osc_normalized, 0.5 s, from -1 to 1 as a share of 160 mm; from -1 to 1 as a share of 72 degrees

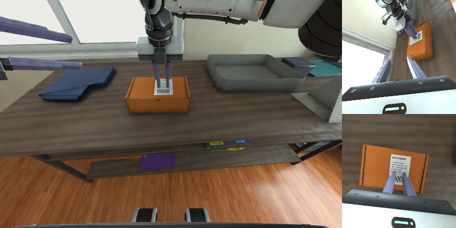R 551 30 904, 24 0 -97, 1 -100 0, 24. L 479 268 1045, 72 -58 -38, -62 -27 -74, 60. Base. Head 0 47. Camera 149 0 1155, 68 0 -73, 0 -100 0

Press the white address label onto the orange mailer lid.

[-0.080, 0.000, -0.054, 0.000, 0.000, 0.000, 0.62, 0.000, 0.000, 0.000, 0.000, 0.000, 0.000, 0.06, 0.000, 0.000, 0.000, 0.000, 0.000]
